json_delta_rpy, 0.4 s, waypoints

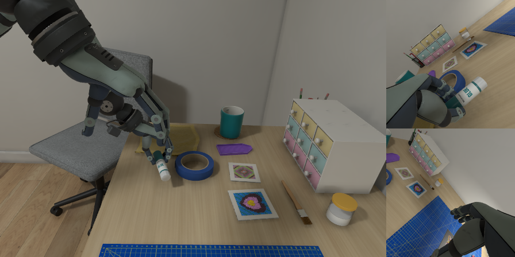R 501 -44 1035, 0 0 -100, 100 0 0, 81, tips 13 -10 103, 18 89 104, 3 90 105, -11 90 102. L 522 226 795, 16 -18 -97, -96 -24 -12, 19, tips 14 -22 104, 18 -55 105, 4 -54 105, -11 -52 102. Camera 577 -349 1208, 5 88 -48, 100 -3 5

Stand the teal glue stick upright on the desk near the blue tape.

{"right": {"position": {"x": 0.1, "y": 0.0, "z": -0.1}}, "left": {"position": {"x": 1.0, "y": -2.9, "z": 18.5}, "rotation": {"roll": 12.2, "pitch": -5.4, "yaw": -11.0}, "grip": 0.06, "thumb": {"thumb_x": -1.0, "thumb_y": -16.0, "thumb_z": -5.0}, "index": {"index_x": -0.8, "index_y": 10.1, "index_z": -2.8}, "middle": {"middle_x": 0.2, "middle_y": 4.9, "middle_z": -1.9}, "ring": {"ring_x": 0.2, "ring_y": 2.0, "ring_z": -0.7}}}
